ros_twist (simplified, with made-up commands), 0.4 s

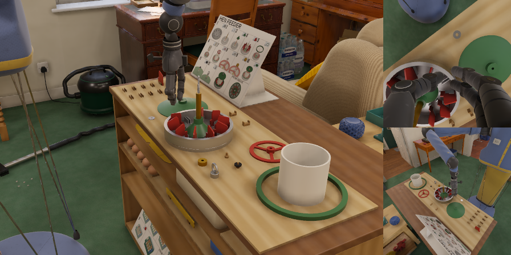R 603 -155 114, 3 4 -100, 60 80 5, 12, tips 0 -18 176, 15 17 178, -15 17 178. Base. Camera 65 -1439 706, 38 81 -46, 90 -43 -1

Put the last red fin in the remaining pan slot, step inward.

twist: {linear: {x: 0.071, y: 0.267, z: -0.003}, angular: {x: -0.02, y: 0.00, z: 1.55}}
gripper: {position: 0.012}
thumb: {thumb_x: 0.000, thumb_y: 0.000, thumb_z: 0.000}
index: {index_x: 0.000, index_y: 0.000, index_z: 0.000}
middle: {middle_x: 0.000, middle_y: 0.000, middle_z: 0.000}
cmd_vel: {linear: {x: 0.000, y: 0.000}, angular: {z: 0.000}}
